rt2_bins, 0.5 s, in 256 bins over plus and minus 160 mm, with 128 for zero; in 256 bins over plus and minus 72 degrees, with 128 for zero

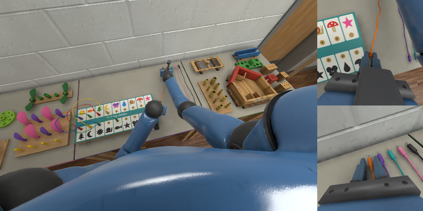R 795 -214 21, 86 -12 -50, -14 -99 0, 23. L 394 -75 117, 39 -16 -91, -38 -92 0, 11. Base. Camera 93 -13 769, 45 -9 -89, -20 -98 0

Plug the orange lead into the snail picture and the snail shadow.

0 128 128 126 128 128 127 255 128 128 128 128 128 128 255 128 128 128
